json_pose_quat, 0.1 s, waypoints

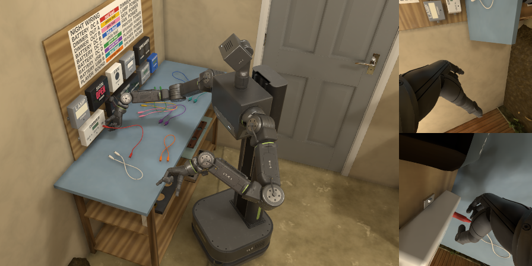R 608 -467 840, 89 43 -17, -16 -7 -99, 19, tips 14 17 91, 14 62 91, 5 37 63, -8 34 55, -18 33 49. L 521 238 1011, 71 41 -57, -50 87 0, 61, tips 13 11 103, 13 -89 104, 5 -37 62, -9 -33 56, -18 -33 51. Base. Camera 862 1162 2120, -36 -68 -64, -90 44 3
{"right": {"position": [0.608, -0.467, 0.840], "rotation": [0.546, -0.647, 0.408, -0.342], "gripper": 0.019, "thumb": [0.014, 0.017, 0.091], "index": [0.014, 0.062, 0.091], "middle": [0.005, 0.037, 0.063], "ring": [-0.008, 0.034, 0.055], "little": [-0.018, 0.033, 0.049]}, "left": {"position": [0.521, 0.238, 1.011], "rotation": [0.445, -0.229, 0.857, 0.120], "gripper": 0.061, "thumb": [0.013, 0.011, 0.103], "index": [0.013, -0.089, 0.104], "middle": [0.005, -0.037, 0.062], "ring": [-0.009, -0.033, 0.056], "little": [-0.018, -0.033, 0.051]}, "base": [0.000, 0.000, 0.000]}

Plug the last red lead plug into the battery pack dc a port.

{"right": {"position": [0.593, -0.465, 0.840], "rotation": [0.550, -0.644, 0.408, -0.341], "gripper": 0.020}, "left": {"position": [0.521, 0.239, 1.010], "rotation": [0.444, -0.229, 0.858, 0.119], "thumb": [0.013, 0.010, 0.103], "middle": [0.005, -0.036, 0.063], "ring": [-0.009, -0.033, 0.057]}, "base": [0.000, 0.000, 0.001]}
